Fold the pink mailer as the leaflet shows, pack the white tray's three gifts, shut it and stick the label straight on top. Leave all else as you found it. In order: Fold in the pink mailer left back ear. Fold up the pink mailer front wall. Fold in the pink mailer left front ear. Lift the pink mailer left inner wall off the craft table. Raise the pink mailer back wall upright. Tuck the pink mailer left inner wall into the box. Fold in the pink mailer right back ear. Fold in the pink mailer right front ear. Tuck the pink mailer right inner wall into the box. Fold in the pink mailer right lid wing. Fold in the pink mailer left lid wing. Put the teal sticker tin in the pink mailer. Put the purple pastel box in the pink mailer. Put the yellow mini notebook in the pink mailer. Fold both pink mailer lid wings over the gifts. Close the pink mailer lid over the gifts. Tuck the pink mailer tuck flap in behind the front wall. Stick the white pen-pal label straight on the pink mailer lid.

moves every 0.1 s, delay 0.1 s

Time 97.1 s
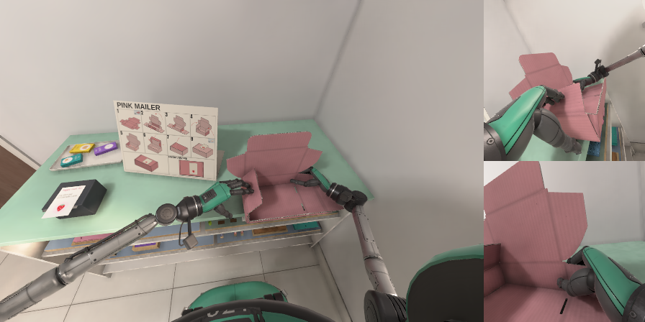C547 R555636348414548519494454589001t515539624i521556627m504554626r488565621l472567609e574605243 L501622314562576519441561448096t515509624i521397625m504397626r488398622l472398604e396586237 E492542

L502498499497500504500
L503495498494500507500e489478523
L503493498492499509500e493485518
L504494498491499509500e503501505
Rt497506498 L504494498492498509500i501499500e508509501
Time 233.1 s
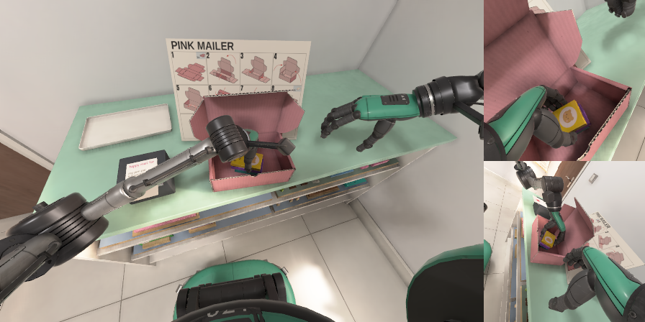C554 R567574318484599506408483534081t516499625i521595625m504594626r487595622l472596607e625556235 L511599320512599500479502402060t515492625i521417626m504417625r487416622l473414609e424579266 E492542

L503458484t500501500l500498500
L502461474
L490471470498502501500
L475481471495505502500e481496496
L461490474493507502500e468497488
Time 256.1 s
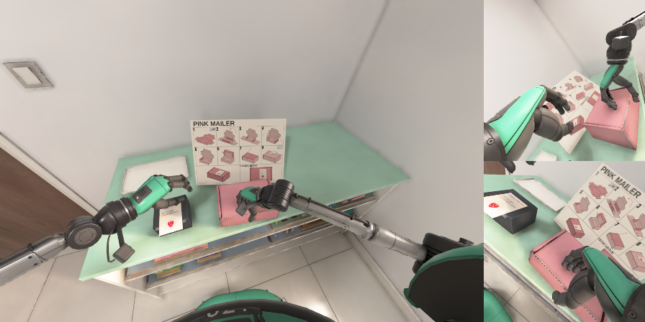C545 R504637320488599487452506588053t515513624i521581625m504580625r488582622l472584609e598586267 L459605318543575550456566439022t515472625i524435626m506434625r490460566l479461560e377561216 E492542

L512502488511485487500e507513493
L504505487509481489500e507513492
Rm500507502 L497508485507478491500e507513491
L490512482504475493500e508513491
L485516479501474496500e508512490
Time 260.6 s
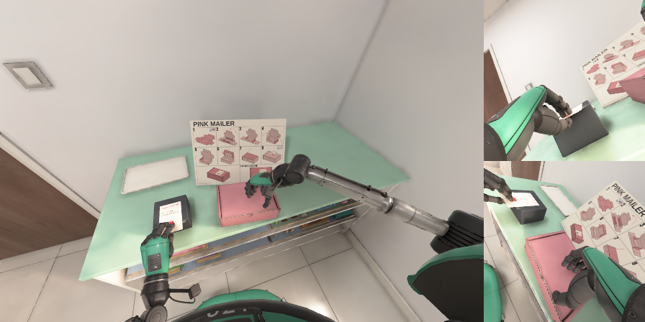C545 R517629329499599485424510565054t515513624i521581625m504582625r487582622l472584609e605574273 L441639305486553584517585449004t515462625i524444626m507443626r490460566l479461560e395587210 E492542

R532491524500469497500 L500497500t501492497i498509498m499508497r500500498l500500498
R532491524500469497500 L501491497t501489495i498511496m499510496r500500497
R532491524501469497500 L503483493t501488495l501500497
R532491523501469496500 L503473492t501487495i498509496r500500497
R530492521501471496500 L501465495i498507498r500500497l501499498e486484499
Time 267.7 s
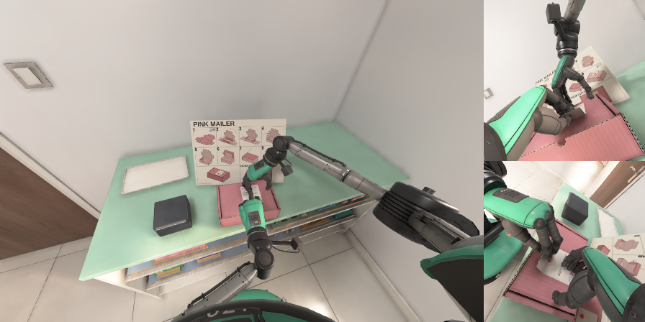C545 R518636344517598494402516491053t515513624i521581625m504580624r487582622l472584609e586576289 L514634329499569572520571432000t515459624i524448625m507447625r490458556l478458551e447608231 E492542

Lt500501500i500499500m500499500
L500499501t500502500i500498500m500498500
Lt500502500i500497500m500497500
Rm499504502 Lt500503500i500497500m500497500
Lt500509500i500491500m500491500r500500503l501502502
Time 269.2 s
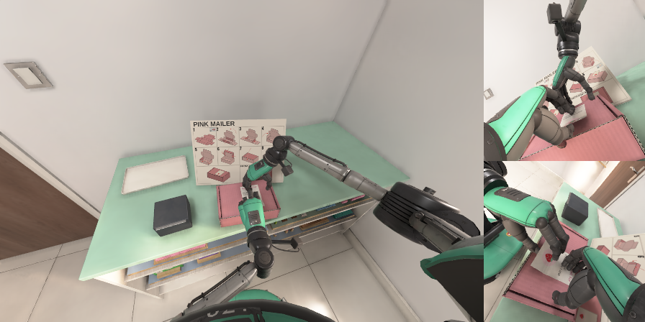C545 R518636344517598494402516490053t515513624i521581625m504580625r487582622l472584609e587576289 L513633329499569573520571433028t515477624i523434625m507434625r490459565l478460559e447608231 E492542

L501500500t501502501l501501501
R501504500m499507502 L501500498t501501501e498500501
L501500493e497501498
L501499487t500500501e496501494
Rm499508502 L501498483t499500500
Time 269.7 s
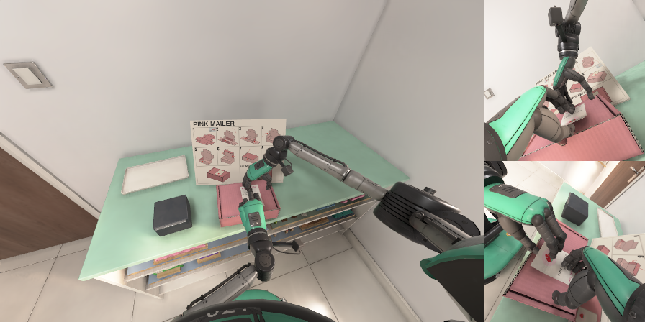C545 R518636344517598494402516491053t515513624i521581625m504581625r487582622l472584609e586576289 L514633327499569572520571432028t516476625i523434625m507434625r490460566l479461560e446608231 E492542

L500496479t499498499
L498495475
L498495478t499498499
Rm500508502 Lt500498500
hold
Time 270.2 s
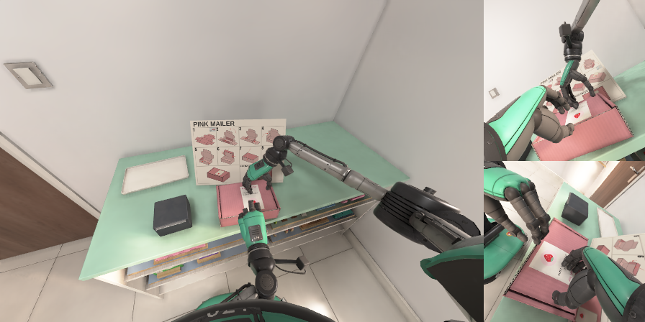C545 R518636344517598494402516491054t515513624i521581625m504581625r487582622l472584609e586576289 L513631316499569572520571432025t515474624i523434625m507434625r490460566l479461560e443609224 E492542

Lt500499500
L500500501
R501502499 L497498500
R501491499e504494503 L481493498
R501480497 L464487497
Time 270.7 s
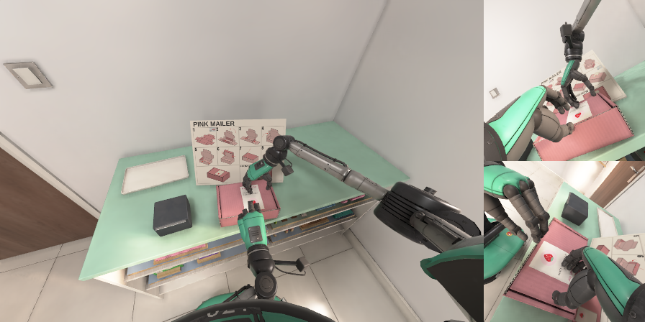C545 R518636344517598494402517491054t515513624i521581625m504582626r487582622l472584609e586576289 L513631316499569572520571432024t515473624i523434625m507434625r490460566l479461560e442609224 E492542

R502481488m500501500 L453485497e457494489
R503491475m500495498 L451484498e456490491
R505501469m500494498 L451486501
R505505472m500495499 L452487504
R504511483 L451489508
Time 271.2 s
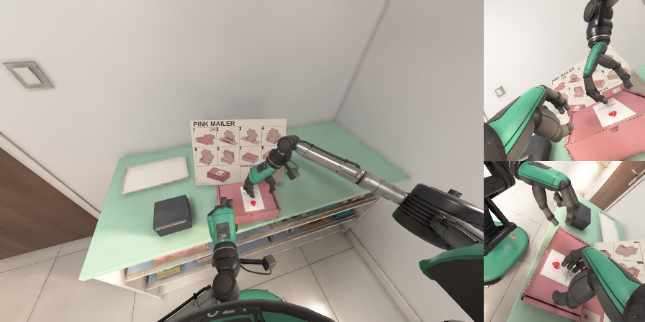C545 R520630334518598494402517491055t515513624i521581625m504583625r487582622l472584609e594573286 L490624315500569572520571432024t515473624i523434625m507434625r490460566l479461560e423605219 E492542

R502515493 L451490509
R500515499 L450490509
R499512500 L454490508
R500507500 L470493505
hold
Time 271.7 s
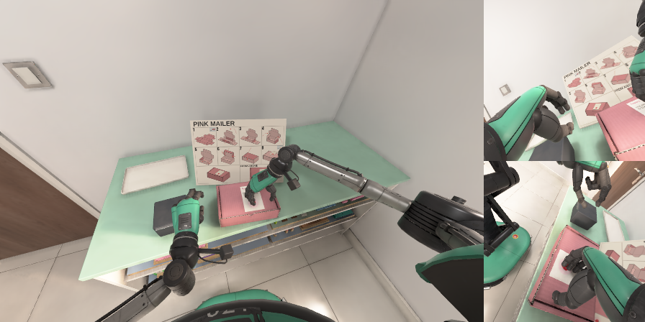C545 R520636331518598494402517491053t515513624i521581625m504580625r487582622l472584609e596575283 L466619319499569572520571432024t515473624i523434625m507434625r490460566l479461560e404596215 E492542

Rm500502501
L501500501
Rm500502501
R502495500m500502501
R505483500
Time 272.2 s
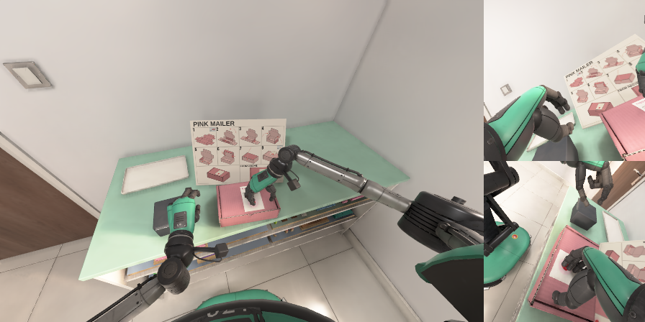C545 R520636331517598494402517491053t515513624i521581625m504580625r487582622l472584609e595575283 L464618319499569572520571432024t515473624i523434625m507434625r490460566l479461560e402594215 E492542

R513473502
R526472505
R539476507m500499499
R548480508
R553482509
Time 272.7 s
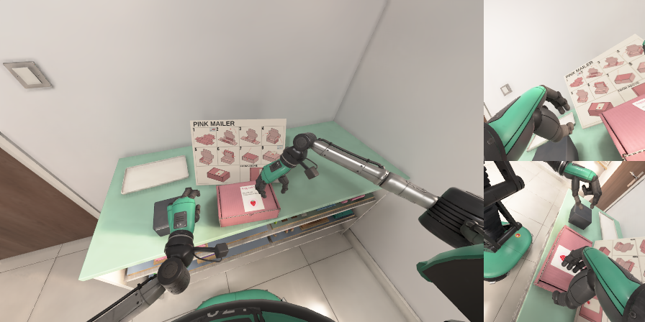C545 R532625333518598494402517491054t515513624i521581625m504581625r487582622l472584609e602570281 L464618319499569572520571432024t515473624i523434625m507434625r490460566l479461560e402594215 E492542

R554482510
R554482510
R554482510
R543486508
R522492504
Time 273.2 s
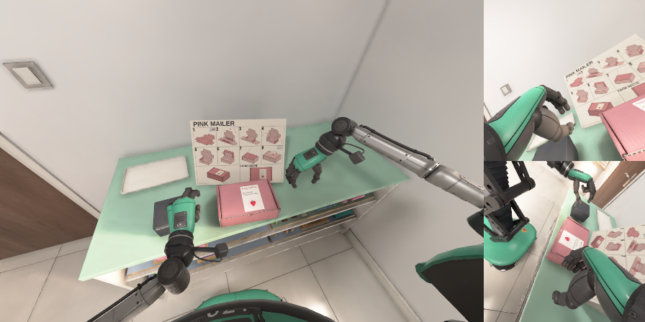C545 R559616338518598494402517491054t515513624i521581625m504581625r487582622l472584609e612561274 L464618319499569572520571432024t515473624i523434625m507434625r490460566l479461560e402594215 E492542

hold
hold
hold
R479507494e497502503
R459515489
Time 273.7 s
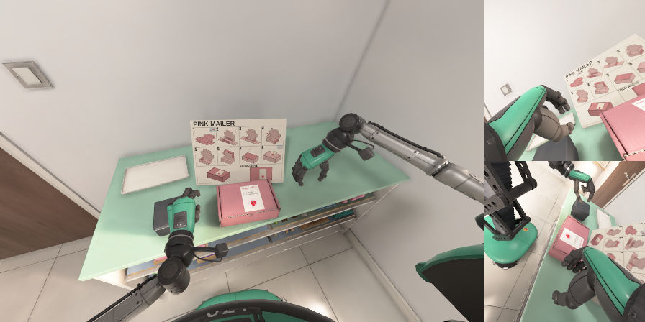C545 R562615339518598494402517491054t515513624i521581625m504581625r487582622l472584609e614560273 L464618319499569572520571432024t515473624i523434625m507434625r490460566l479461560e402594215 E492542

R446519485
R446519485
R446519485
R448519486
R454521488
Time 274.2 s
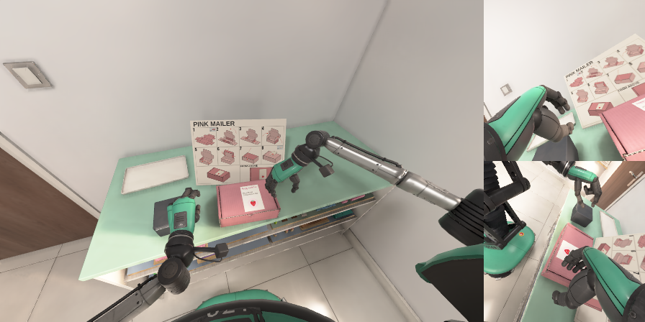C545 R536625332518598493402518491054t515513624i521581625m504581625r487582622l472584609e607567278 L464618319499569572520571432024t515473624i523434625m507434625r490460566l479461560e402594215 E492542

R463522491
R475523494
R485521497
R493517498
R497512500
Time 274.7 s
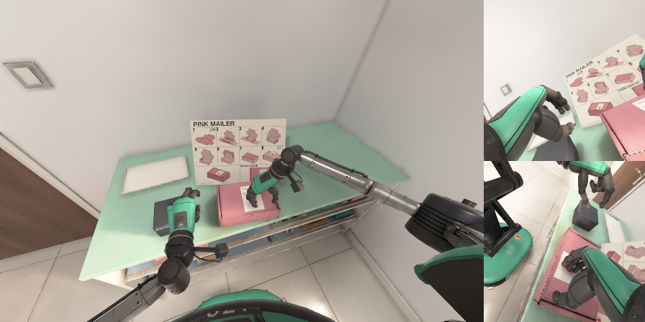C545 R522635328518598493402518491054t515513624i521581625m504581625r487582622l472584609e598575281 L465618319499569572520571432024t515473624i523434625m507434625r490460566l479461560e402594215 E492542

R500507500
Rm500502501
Rm500503502
hold
Rr500502500
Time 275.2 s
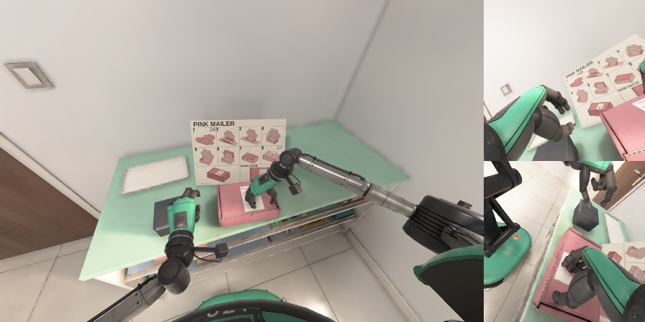C545 R521637328517598494402516491052t515513624i521581625m504579624r488581622l472584609e597576281 L464618320499569572520571432024t515473624i523434625m507434625r490460566l479461560e402594216 E492542

R502497500t500495500i500506500m499510502r500507500l500505500 L499498500t500506500i500494500m500494500
R502483500t500489500i500514500m499518502r500512500l501506499 L496494500t500511500i500489500m500488500
R506472501t500484501i500517500m499524501r500516500l501509497 L494491499t500516500i500485500m500484500
R514468502t500486500i500512500m500514499r500512500l500510496e513483501 L492489499t500517500i500483500m500483500e490492501
R526471502m500504499l500507498 L493489498
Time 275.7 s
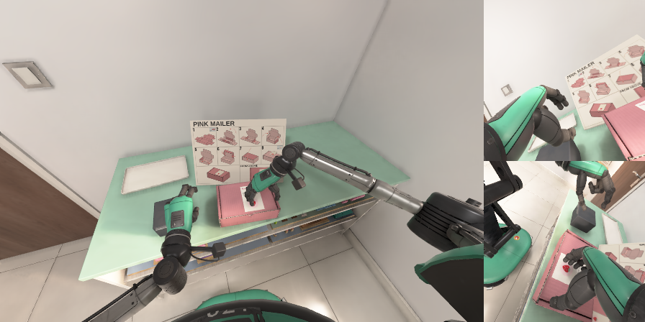C545 R522630328518598494402517491085t515499625i521597625m503600626r487596622l473593607e599574281 L463616319499569572520571432051t515486625i524420625m507419626r490460566l479461560e401593215 E492542

R539475504m501498500 L493489498t500507500
R549478506l500502499 L493489498
R553480506m500498500 L493489499
R553480507 L493490499
R553480507 L493490499
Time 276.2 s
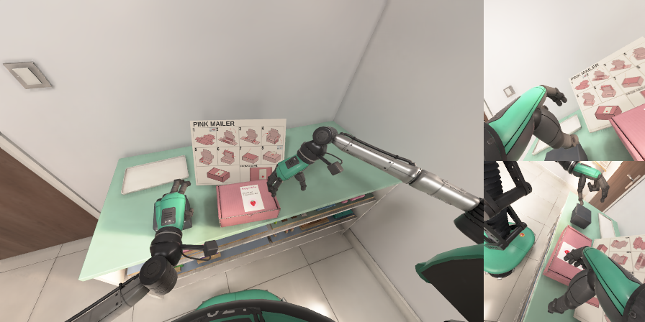C545 R544618331518598494402517491091t515494624i521600625m504599626r487600622l473598606e610564276 L459611318499569572520571432070t515496625i524411625m507411625r490460566l479461560e396589215 E492542

R553480507 L493490498
R554480506 L494489498
R543484505 L495491499
R523491503 L497495500
hold
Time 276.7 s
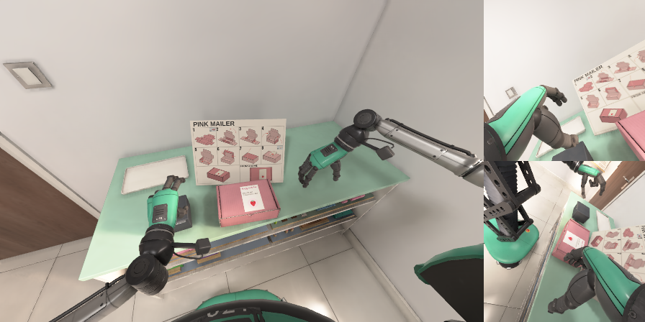C545 R568609334517598494402517491090t515494624i521600625m504599625r487600622l473598606e618554268 L456606318499569572520571432070t515496625i524411625m507411625r490460566l479461560e393586215 E492542

hold
hold
hold
hold
hold
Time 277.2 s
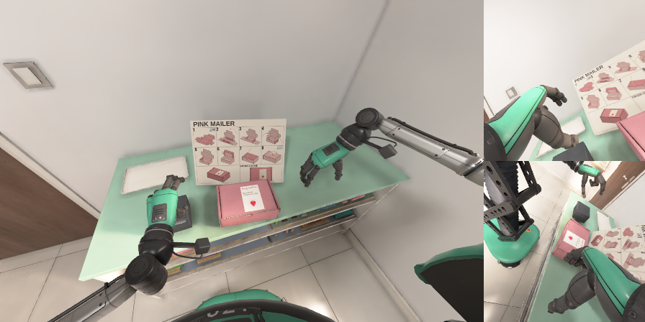C545 R568609334518598494402517491090t515494624i521600625m504599625r487600622l473598606e619554268 L456606318499569572520571432070t515496625i524411625m507411625r490460566l479461560e393586214 E492542

hold
hold
hold
hold
hold
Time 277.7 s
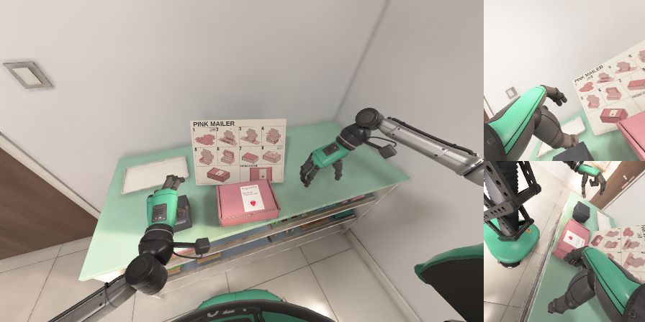C545 R568609334518598494402517491090t515494624i521600625m504599625r487600622l473598606e618554268 L456606318499569572520571432070t515496625i524411625m507411625r490460566l479461560e393586214 E492542

done
